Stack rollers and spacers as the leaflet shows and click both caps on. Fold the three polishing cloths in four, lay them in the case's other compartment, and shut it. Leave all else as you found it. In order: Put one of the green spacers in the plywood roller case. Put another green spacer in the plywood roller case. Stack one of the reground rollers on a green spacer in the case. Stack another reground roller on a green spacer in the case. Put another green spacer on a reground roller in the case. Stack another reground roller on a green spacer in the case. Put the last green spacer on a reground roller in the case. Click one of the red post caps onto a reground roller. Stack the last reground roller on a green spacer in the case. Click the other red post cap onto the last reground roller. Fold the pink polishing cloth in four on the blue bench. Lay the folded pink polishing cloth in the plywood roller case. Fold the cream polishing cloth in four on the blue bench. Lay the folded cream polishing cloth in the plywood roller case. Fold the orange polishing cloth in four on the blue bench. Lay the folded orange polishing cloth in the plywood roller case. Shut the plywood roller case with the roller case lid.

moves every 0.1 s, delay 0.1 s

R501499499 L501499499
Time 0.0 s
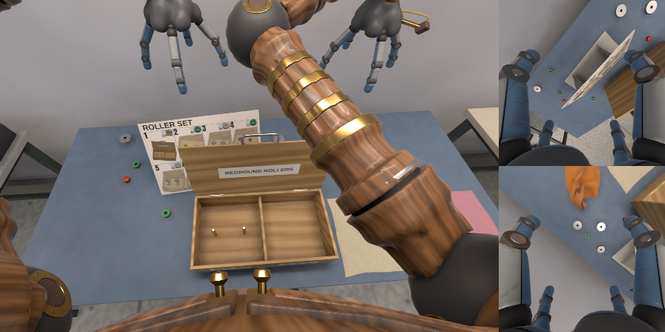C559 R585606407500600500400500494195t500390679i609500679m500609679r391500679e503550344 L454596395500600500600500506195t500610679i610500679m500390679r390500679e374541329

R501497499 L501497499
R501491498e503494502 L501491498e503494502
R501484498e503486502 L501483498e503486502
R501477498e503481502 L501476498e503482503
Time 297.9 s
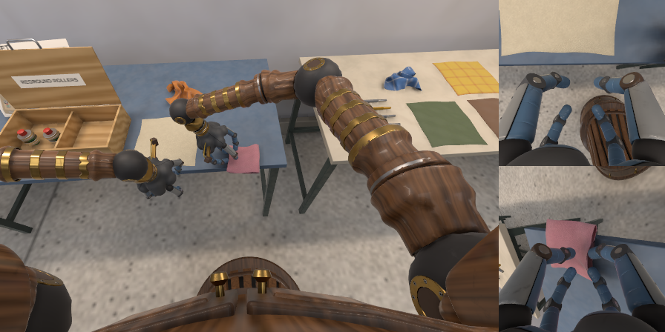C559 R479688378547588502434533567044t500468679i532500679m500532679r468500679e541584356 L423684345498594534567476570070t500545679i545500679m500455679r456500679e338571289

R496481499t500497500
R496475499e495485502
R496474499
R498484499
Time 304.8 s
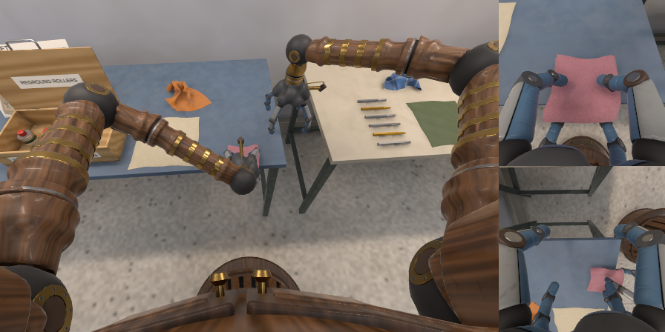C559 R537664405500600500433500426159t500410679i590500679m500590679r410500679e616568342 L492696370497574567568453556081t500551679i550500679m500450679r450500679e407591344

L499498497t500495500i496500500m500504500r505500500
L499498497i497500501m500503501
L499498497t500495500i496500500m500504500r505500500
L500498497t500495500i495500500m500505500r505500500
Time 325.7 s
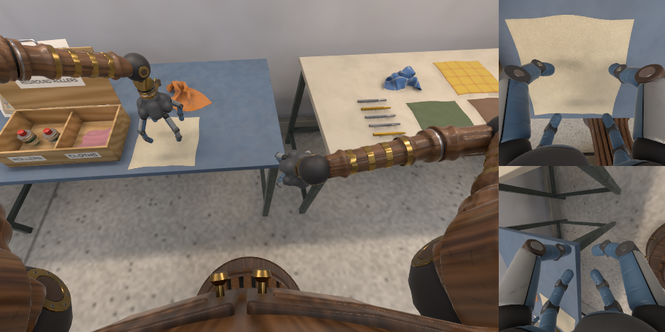C559 R540685355497585552433537436061t500459678i540500679m500539679r461500679e640591318 L414677403500600500567500574139t500579679i580500679m500420679r420500679e366553326

R499513485507500500500m500501500r499500500 L508526501
R499509488505500500500 L503520500
R499506491503500500500 L501515499
R500503495 L499508499
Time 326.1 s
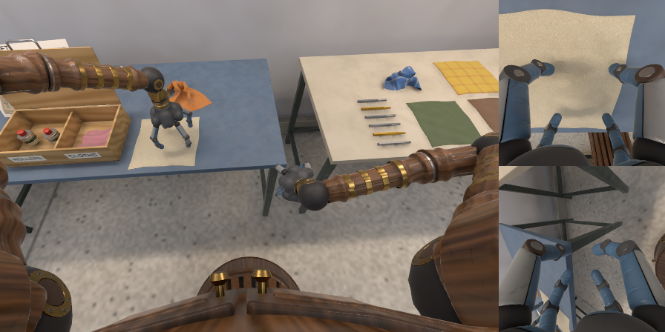C559 R539691349497580560432543440062t500459678i541500679m500541679r460500679e639601314 L419689404500600500567500574139t500579679i580500679m500420679r420500679e371562330

hold
hold
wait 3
R501500500
L499499499
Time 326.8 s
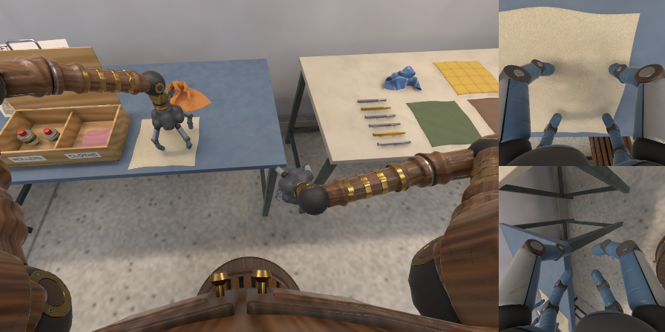C559 R539692348497579561432543440062t500459678i541500679m500541679r459500679e639602314 L418692404500600500567500574139t500579679i580500679m500420679r420500679e371563330

R501500499
hold
hold
L500500499
L500501499
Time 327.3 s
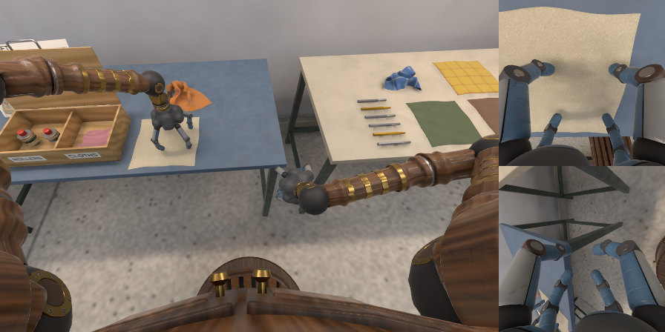C559 R540692348497579561432543440062t500459678i541500679m500541679r459500679e639602314 L418692404500600500567500574139t500579679i580500679m500420679r420500679e371563330

L500503499
L500503499
L501503499
L501502499
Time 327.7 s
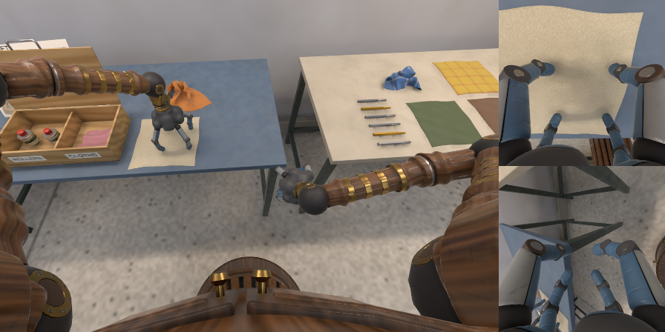C559 R540692348497579561432543440062t500459678i541500679m500541679r459500679e639602314 L418693404500600500567500574139t500579679i580500679m500420679r420500679e371564330

L500501499
L500501499
L500502499
L500502499
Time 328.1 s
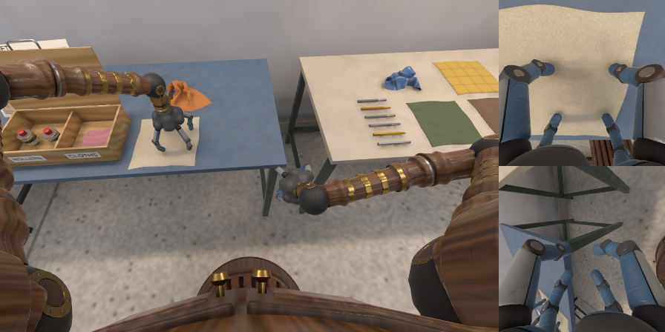C559 R540692348497579561432543440062t500459678i541500679m500541679r459500679e639602314 L418694404500600500567500574139t500579679i580500679m500420679r420500679e371565331

L500499499
hold
hold
hold
hold
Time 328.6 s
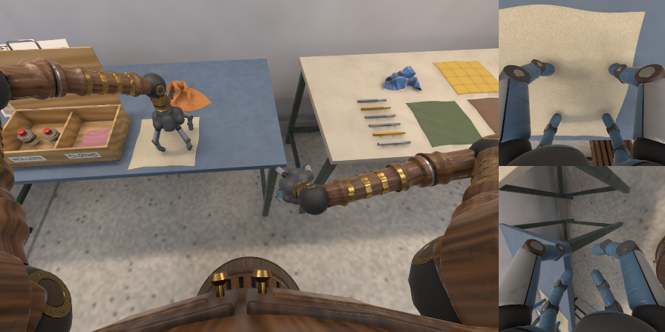C559 R540692348497579561432543440062t500459678i541500679m500541679r459500679e639602314 L418694405500600500567500574139t500579679i580500679m500420679r420500679e372565331

hold
hold
L500501498
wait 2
L500502499
hold
L501502499
L505502499
L510502498i499501500
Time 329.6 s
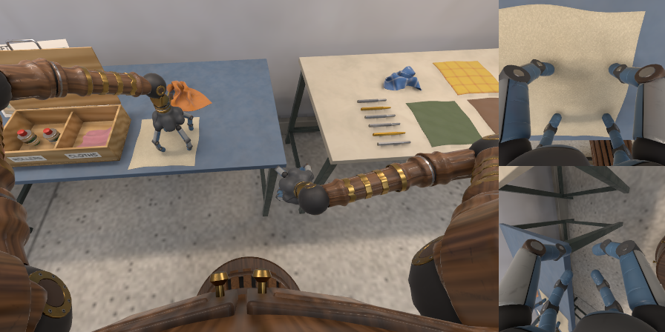C559 R540692348497579561432543440062t500459678i541500679m500541679r459500679e639602314 L418694405500600500567500574140t500579679i580499679m500420679r420500679e372566331

L515502498m500501500
L520502498
L525502497
L529502497
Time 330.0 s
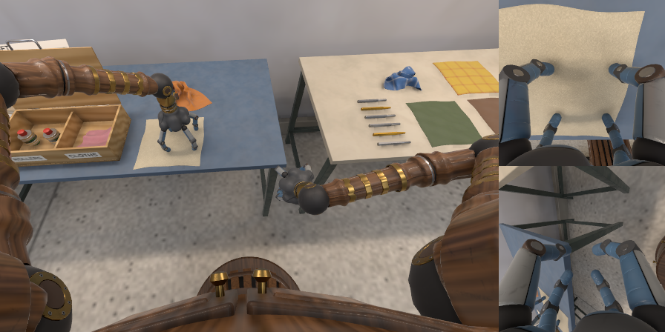C559 R540692348497579561432543440062t500459678i541500679m500541679r459500679e639602314 L425694404500600500567500574140t500579679i580500679m500420679r421499679e374565333

L531502497
L530502497
L530502498i498501500r499501500
L530502498
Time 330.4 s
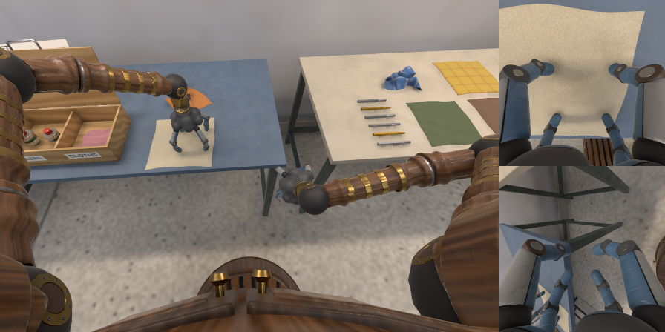C559 R539692348497579561432543440062t500459678i541500679m500541679r459500679e639602314 L438694404500600500567500574140t500579679i580500679m500420679r421499679e381565337

L531502497m499501500
L530502497r499501500
L530502497
L530502497
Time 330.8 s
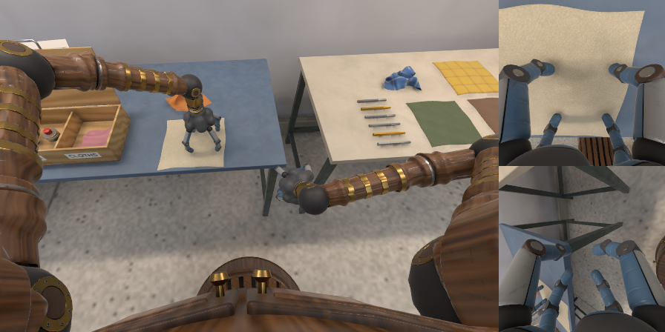C559 R539692348497579561432543440062t500459678i541500679m500541679r459500679e639602314 L451694403500600500567500574139t500579679i580500679m500420679r420500679e388566341

L530503497r499501500
L530503497i499500500
L530502497
L529502497
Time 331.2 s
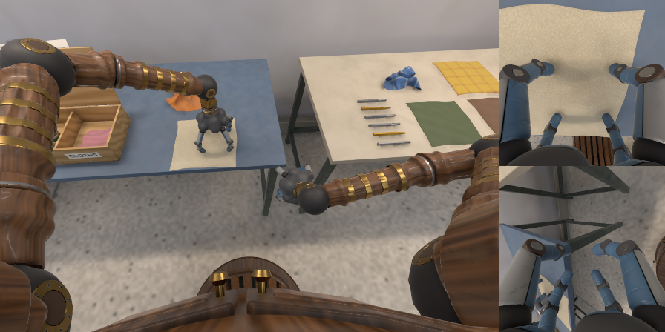C559 R539692348497579561432543440062t500459678i541500679m500541679r459500679e639602314 L464694402500600500567500574139t500579679i580500679m500420679r420500678e396567345

L529502497r499501501
L530502497
L530502498
L530502498
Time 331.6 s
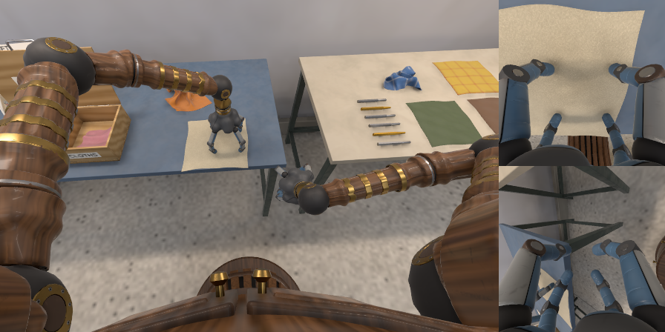C559 R539692348497579561432543440062t500459678i541500679m500541679r459500679e639602314 L477694402500600500567500574139t500579679i580500678m500420679r420500679e405568347

L530502497i499501501
L529503496
L529503497i498501501
L529503497
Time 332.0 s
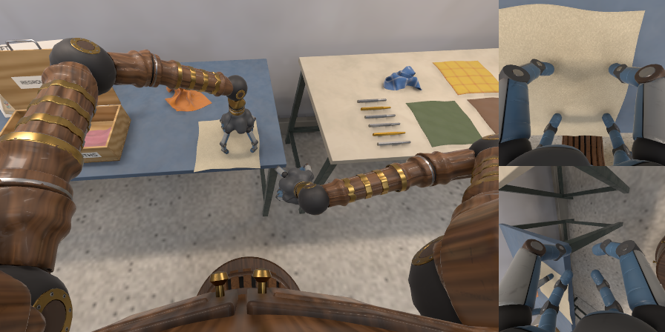C559 R539692348497579561432543440062t500459678i541500679m500541679r459500679e639602314 L489694401500600500567500574139t500579679i581500679m500420679r420500679e414570350

L529503497
L529503497
L525502497500501500500
L520502498
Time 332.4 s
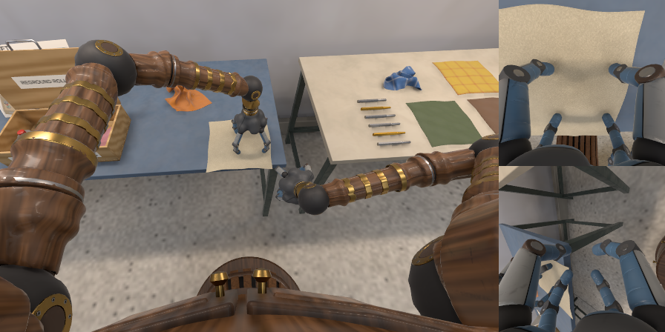C559 R539692348497579561432543440062t500459678i541500679m500541679r459500679e639602314 L502694400500600500567500574139t500579679i580500679m500421679r420500679e424572351

L515502498
L510503497
L505503498
L501503498i497501500r499500500
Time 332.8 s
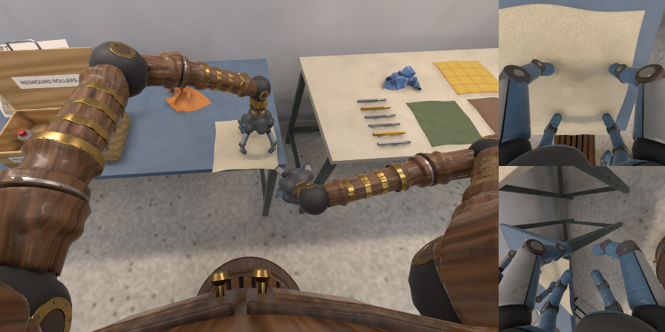C559 R539692348497579561432543440062t500459678i541500679m500541679r459500679e639602314 L508694400500600500567500574139t500579679i580500679m500421679r420500679e430573352

hold
hold
L500502498
L504502498i498501500m501500500
L508502498
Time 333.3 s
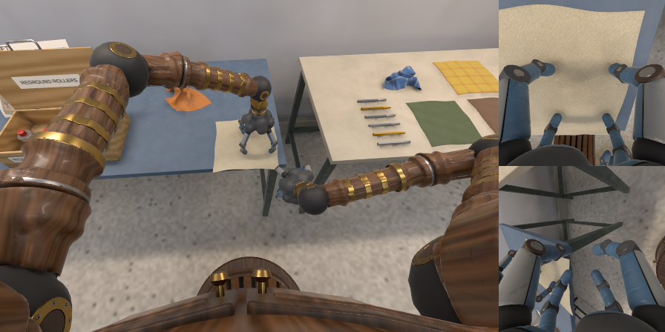C559 R539692348497579561432543440062t500459678i541500679m500541679r459500679e639602314 L508694400500600500567500574139t500579679i579500679m500421679r420500679e431573352

L513502498i499501500
L516502498
L517502498
L516502498
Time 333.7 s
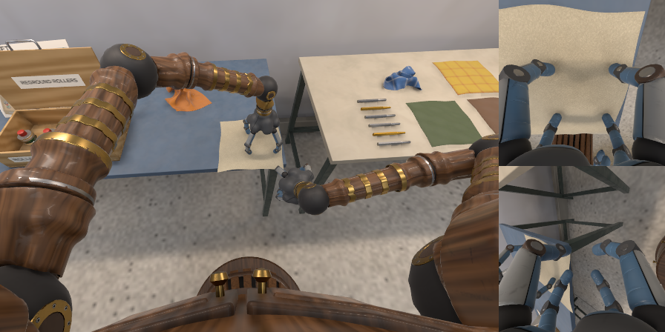C559 R539692348497579561432543440062t500459678i541500679m500541679r459500679e639602314 L514694400500600500567500574139t500579679i579500679m500421679r420500679e435574352

L513501498
L509501498i499500501
L504502498r499501500
hold
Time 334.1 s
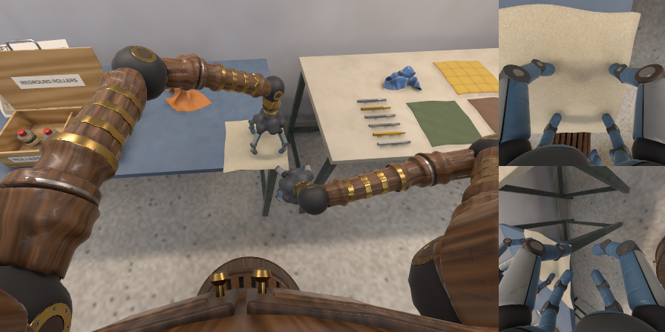C559 R539692348497579561432543440062t500459678i541500679m500541679r459500679e639602314 L519694400500600500567500574139t500579679i580500679m500421679r420500679e440575352

hold
Lr499501500
hold
L499499498
R499500500 L497496497501500500500i499501500r500501500
R498501501501500500500 L495491497502499500500t500495500i495500500m500506500r507500500
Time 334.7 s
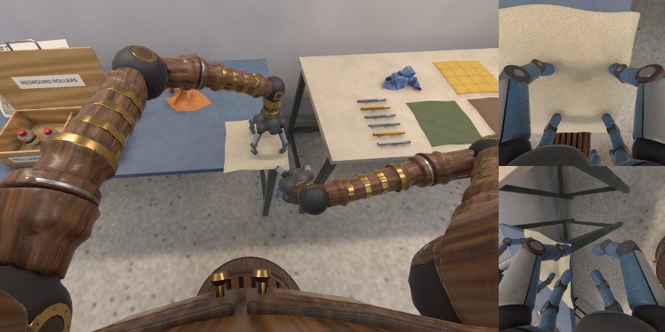C559 R539692348497579561432543440062t500459678i541500679m500541679r459500679e639602314 L519694399500600500567500574139t500579679i579500679m500421679r420500679e440575352

R498501501 L494485497503499500500t500489500i490500500m500512500r512499500
R498502501501500500500 L492481495503500500500i489500500m500512500r512499500
R497502502501500500500 L489481491504500500500t500490500i488500500m500512500r512500500
R497503503501500500500 L485485488505500500500t500489500i488500500m500512500r512500500
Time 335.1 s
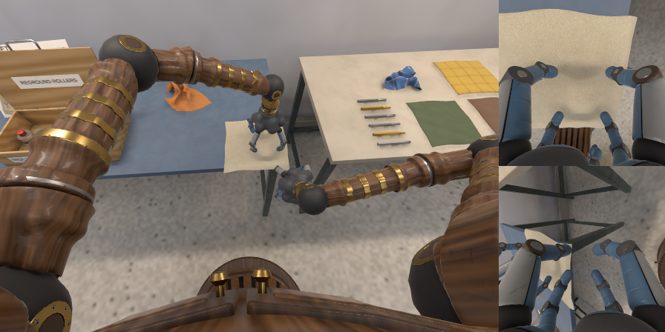C559 R539693349497578562432544441062t500459678i541500679m500541679r459500679e638603314 L517689398500600504567497574120t500570679i571500679m500430679r430500679e436568352

R497503503502500500500 L482491485506500500500t500488500i488500500m500512500r512500500
R498502503 L481495482507500501500t500488500i488500500m500512500r512500500
R498502503502500500500 L481496480507500501500t500487500i487500500m500512500r512500500
R498502504 L480496480507500500500t500487500i487500500m500512500r512500500
